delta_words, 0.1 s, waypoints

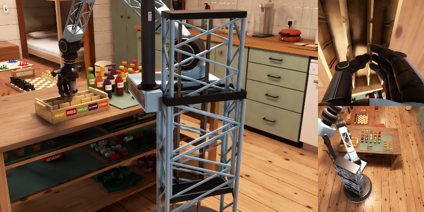R -480 572 1854, -13 98 16, -65 -21 73, 0, tips 0 -13 175, 30 6 176, 0 10 179, -30 6 176. Base. Camera 1464, 0 33 95, 100 0 0

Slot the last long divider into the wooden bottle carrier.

R tipnear 1 open 2t500499500i500501500m500501500r500501500 B500500499
